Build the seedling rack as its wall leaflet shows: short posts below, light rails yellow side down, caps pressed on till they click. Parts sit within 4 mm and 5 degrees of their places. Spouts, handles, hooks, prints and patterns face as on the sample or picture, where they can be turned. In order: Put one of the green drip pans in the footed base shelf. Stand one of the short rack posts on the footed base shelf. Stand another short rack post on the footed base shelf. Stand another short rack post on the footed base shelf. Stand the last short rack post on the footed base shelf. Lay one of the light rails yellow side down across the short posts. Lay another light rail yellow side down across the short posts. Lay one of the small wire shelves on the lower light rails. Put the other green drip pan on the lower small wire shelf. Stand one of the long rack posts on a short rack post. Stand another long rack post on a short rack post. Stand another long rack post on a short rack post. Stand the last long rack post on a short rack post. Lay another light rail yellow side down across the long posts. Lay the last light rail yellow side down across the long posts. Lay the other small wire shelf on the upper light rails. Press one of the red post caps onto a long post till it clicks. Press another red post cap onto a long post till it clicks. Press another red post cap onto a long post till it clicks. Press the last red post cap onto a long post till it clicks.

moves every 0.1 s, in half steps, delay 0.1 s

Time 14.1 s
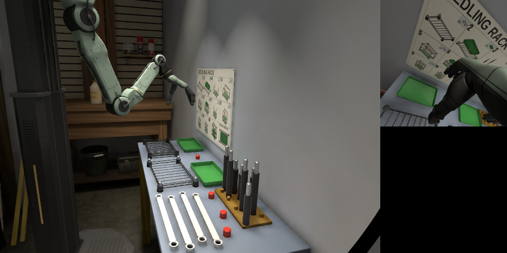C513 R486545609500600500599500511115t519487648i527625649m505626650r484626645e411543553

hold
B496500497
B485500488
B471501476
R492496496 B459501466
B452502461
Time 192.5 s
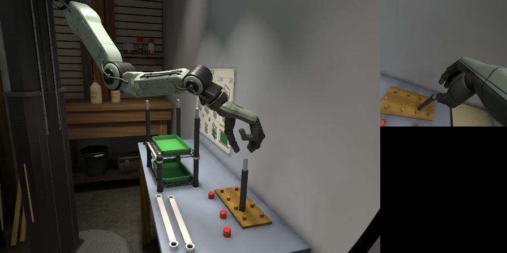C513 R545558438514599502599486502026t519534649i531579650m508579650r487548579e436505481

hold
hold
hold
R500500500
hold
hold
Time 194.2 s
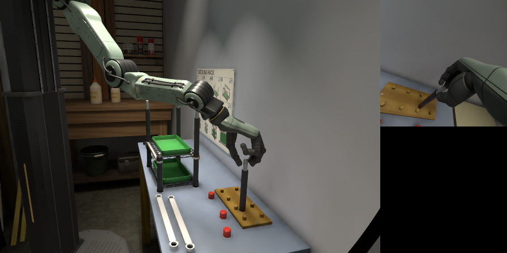C513 R546568437514599501599486501021t519536648i531576650m508576649r487548580e438502479

Rt500503500i500497500m500497500
Rt500504500i500496500m500496500
Rt500505500i500496500m500496500
Rt500504500i500496500m500496500
Rt500504500i500496500m500496500
Rt500504500i500495500m500496500
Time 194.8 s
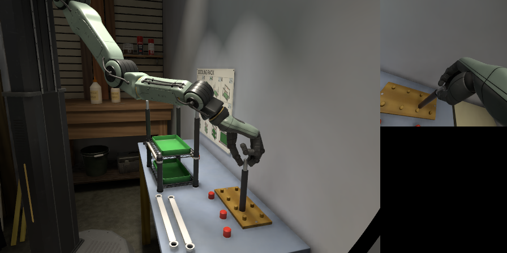C513 R546568437514599501599486501011t520541649i531571650m508571650r487548580e438502479

Rt500504500i500495500m500496500
Rt500499500i500495500m500498500
Rt500504499i500499499m500499499r500500499
Rt501510497i499497498m500497498r500500497
Rt502516495i499496498m500495497r500500496
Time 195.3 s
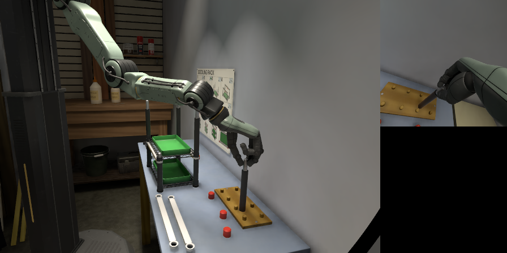C513 R546568437514599501599486501006t519543649i531567650m508568650r487548579e438502479

Rt502515495i498494498m500494497
Rt501514495i498493498m500493497r500500496
hold
Rr500500497
Rr500501497
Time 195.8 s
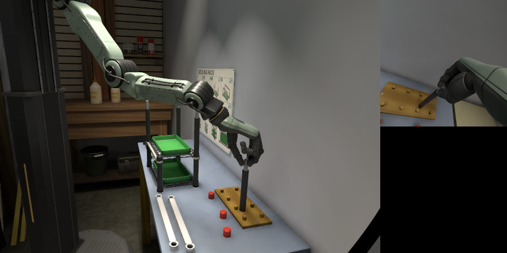C513 R546568437514599501599486501003t520546648i530567650m508568649r487548574e438502479

hold
Rr500501497
hold
R500498500r500501497
hold
hold
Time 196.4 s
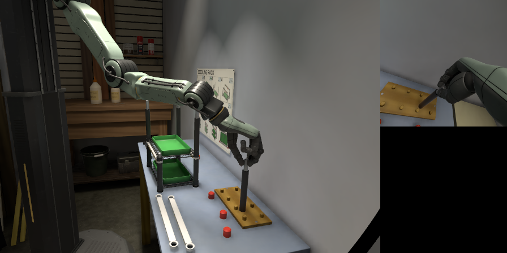C513 R546568437514599501599486501003t520546648i530567650m508568649r487550569e438502479

R500486500r500502499
R500474500
R500460502
R496450502
R488436507
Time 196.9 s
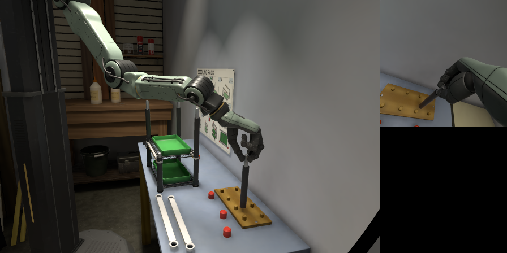C513 R546563437514599501599486501003t520546648i530567650m508568649r487552567e437503479

R476428511
R461428518
R447434524
R433444531
R425450533
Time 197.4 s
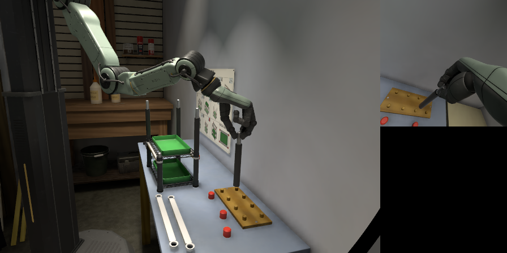C513 R538545441515599500599485501003t520546648i530567650m508568649r487552567e430510483

R420458538
R414462540
R412468540
R412472540
R410476542
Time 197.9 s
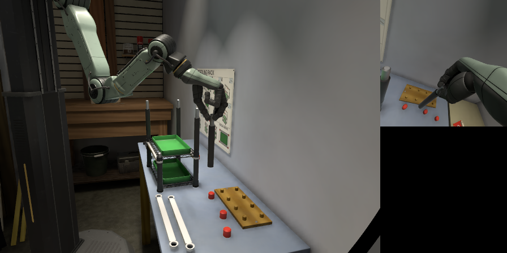C513 R516533451515599500599485501003t520546648i530567650m508568649r487552567e416520492

R408478542
R408480542
R410480542
R416482540
R426486535t500513496i499493497m499493497
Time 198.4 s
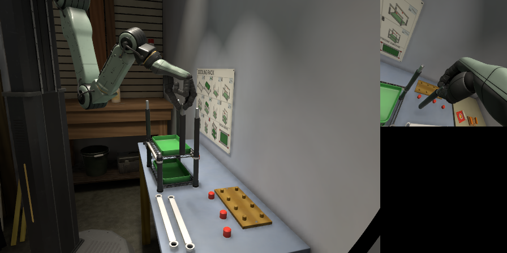C513 R491527462515599500599485501003t520546648i530567650m508568649r487552567e400526501

R443490527
R463492518
R480496509
hold
hold
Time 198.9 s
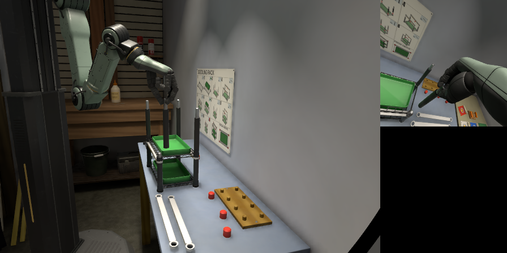C513 R478524469515599500599485501002t520545648i531566649m508568649r487552567e392528507

R500500500
hold
hold
hold
R490506506500500502500
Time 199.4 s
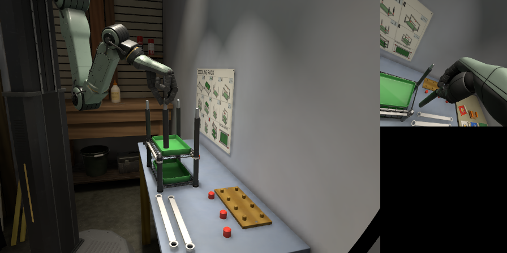C513 R478524469514599501599486501002t520545648i531566649m508568649r487552567e392528507

R479514513
R471518517
R469518519498500500500
R479518515
R492520506
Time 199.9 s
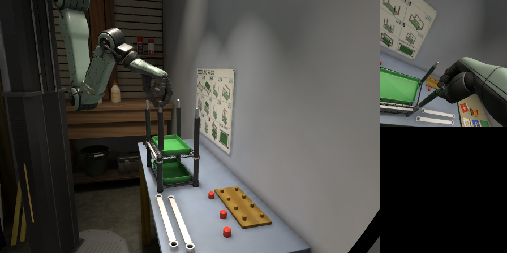C513 R472528472513599500599487501002t520545648i531566649m508568649r487552567e386529513

R498520500500500502500
R500518498
R500516498
R500518500
R502520498
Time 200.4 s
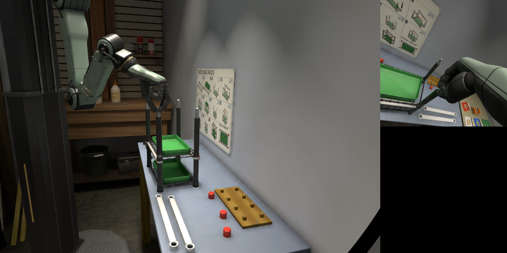C513 R471533473513599500599487501002t520546648i531566649m508568649r487552567e383530516

R502522498
hold
R500510500
hold
hold
hold
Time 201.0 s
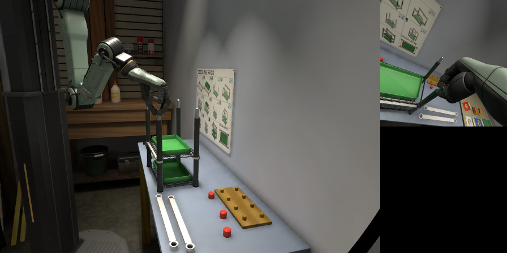C513 R471535472513599500599487501002t520546648i531566649m508568649r487552567e382530517

R502504500t500506498i499497499m500496499
R502500500t500501500i500499500m500499500
R500500500t500499500i500501500m500501500
R500500500
Rt500499500i500501500m500501500
R500498500i500501500m500501500
Rt500497500i500503500m500503500
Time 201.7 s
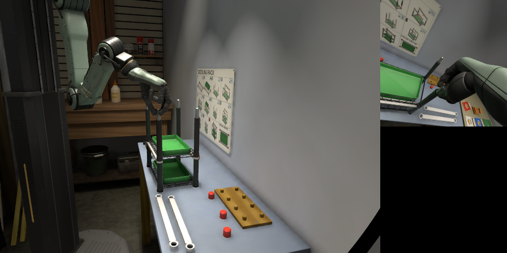C513 R471535472513599500599487501006t520544649i531568650m508570650r487552567e382530516

R500498500i500503499m500503499
Ri500503499m500503499
Ri500501500m500501500r500499502
Rt500499500i500501501m500500501r500498506
Rr500497508
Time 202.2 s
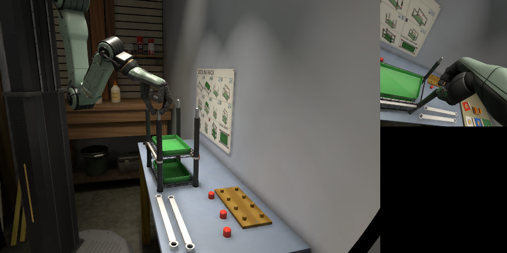C513 R471535472513599500599487501012t520541649i531571649m508573649r487552568e382530516

R500498500t500497500i500503500m500501500r500497508
R500484500t500494500i500506500m500505500r500499506
R500468500t500493500i500507500m501506500r500500504
R500458498500498500500
R502460494
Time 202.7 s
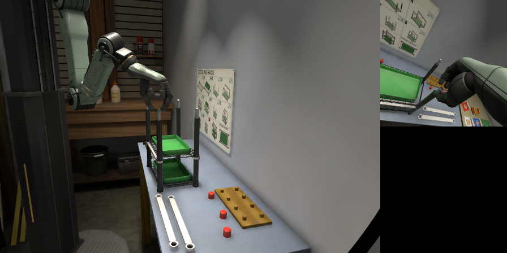C513 R471530472513599500599487501024t519535649i531578650m508578650r487549579e384530515

R505478482500496502500m500501500
R509500470500494502500
R510528455500494502500
R513548445500494502500
R515562437500492502500r500500501
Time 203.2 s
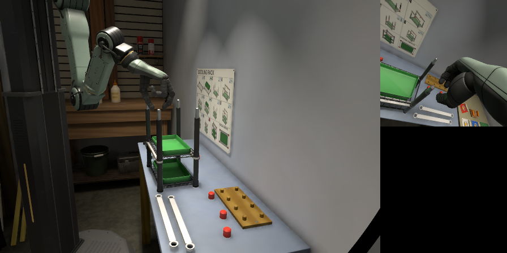C513 R473530464511599501599489506027t519533648i531579650m508579650r487549579e390529508

R515572433498492504500
R517578433498492502500
R517576433498492502500
R515576433498494502500
R515578433498494502500
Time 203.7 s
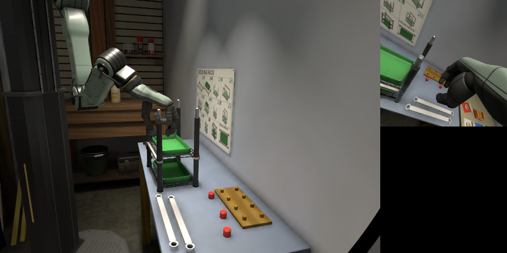C513 R477550446508600502599492514027t519533648i531579650m508579650r487549580e394527500

R515580435498494502500
R515582439498492502500
R514586447496492502500
R510590455496492502500
R509594468498494502500
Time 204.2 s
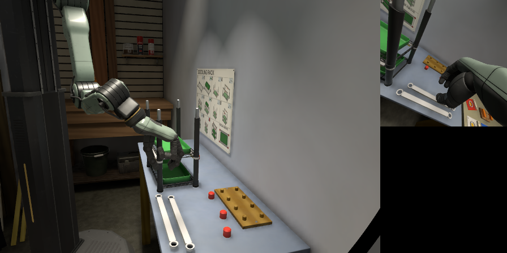C513 R481573430506600502598494521027t519533648i531579650m508579650r487549580e400524489

R507594476498494502500
R505590484496494502500
R502582492496494502500
R502564498498494502500
R502542500
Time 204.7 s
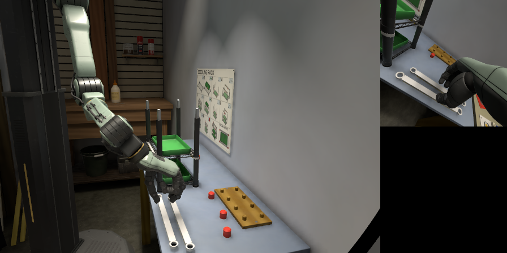C513 R482595425503600502596496527027t519533648i531579650m508579650r487549580e406519480

R500520500
hold
hold
R500500502
hold
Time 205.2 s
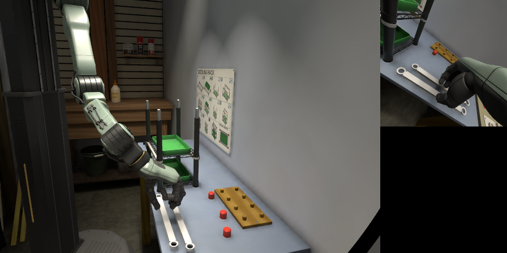C513 R482601425503600501596497528027t519533648i531579650m508579650r487549580e407518478

hold
R498514502
R498526502
R498532502
R498530500
R494526500
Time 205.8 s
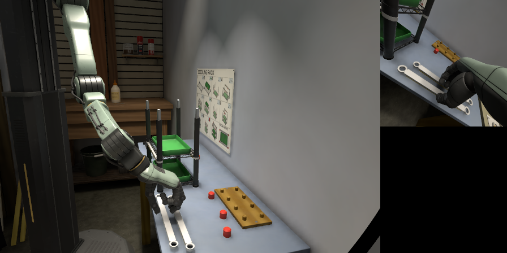C513 R482605425503600501596497528027t519533648i531579650m508579650r487549580e408517477

R490516498
R488512497
R490512496
R494508498
hold
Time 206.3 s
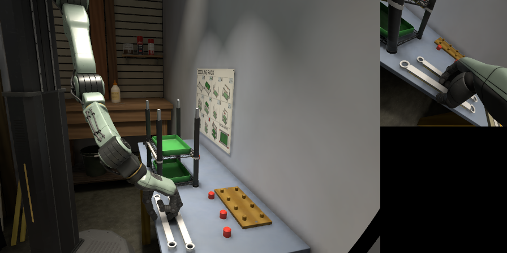C513 R480611425503600501596497528027t519533648i531579650m508579650r487549580e408516475

hold
hold
Rt500503500i500498500m500496500
Rt500505500i500496500m500495500
Rm500495500
Rt500504500i499496500m500495500
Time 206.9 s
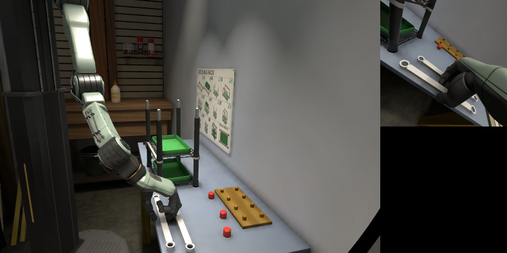C513 R479611425503600501596497528022t519535649i531577650m508576650r487549580e408516475

Rt500504500i499496500m500495500
Rt500499500i500496500m500499500
Ri500496500
Rt500507498i500498499m499496498r500500499
Rt502519495i499495498m499491497r500500497
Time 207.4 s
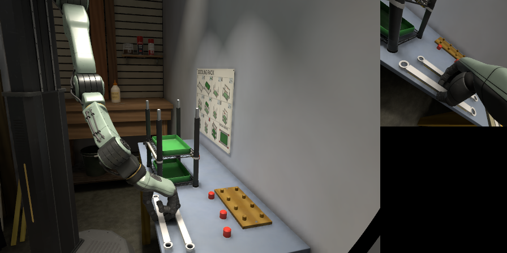C513 R480611425503600501596497528017t519536649i531572650m508573650r487549580e408516475

Rt503529490i498490496m499487494r500500496
Rt503529489i498488496m499486494
Ri498487495m499485493r500500497
Rr500500497
Rr500500497
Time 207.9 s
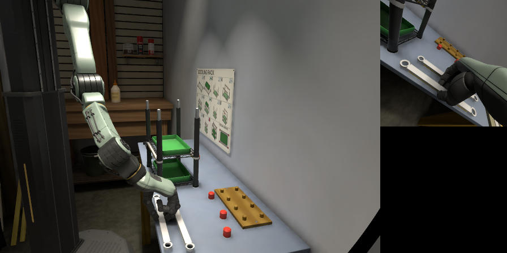C513 R479611425503600501596497528013t520540648i531572650m508572650r487549575e408516475

Rr500501497
R500492500r500501497
R500482500
R500466500r500501497
R502446500
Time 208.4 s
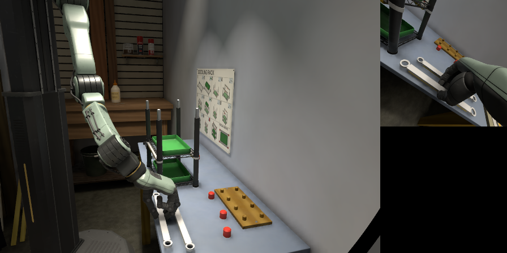C513 R479608425503600501596497528013t520540648i531572649m508572650r487550571e408516476

R504428502
R512414505r500501498
R521406511
R529404515500502500500
R533408524
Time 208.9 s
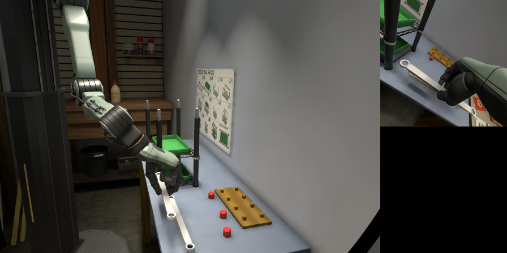C513 R483586426503600500596497528013t520540648i531572649m508572650r486552567e405520482

R535410530502504500500
R536410538
R532416547500502500500
R525420555500502500500
R517422563
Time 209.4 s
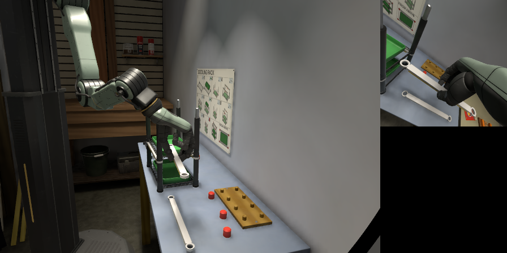C513 R492562436503600500597497525013t520540648i531572649m508572650r486552567e406521487

R509426568
R503430572
R500434576
R498436580502498500500
R496440582
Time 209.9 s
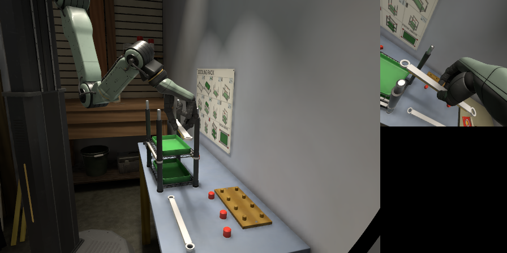C513 R493542456504600500597497525013t520540648i531572649m508572650r486552567e406524495

R496444584502496500500
R498448588
R498454590500496500500
R500460592500496500500
R502464596502496500500
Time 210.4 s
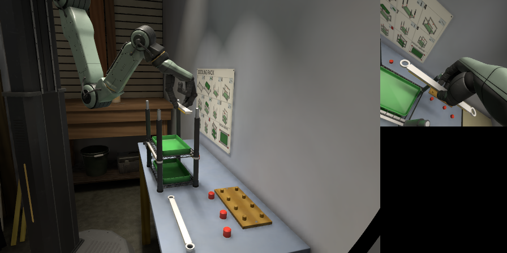C513 R492528480504600499596496527013t520540648i531572649m508572650r486552567e405525502

R507472598502496500500
R511482600502494502500
R512494596
R516502585502496500500
R515506567502496500500t502527490
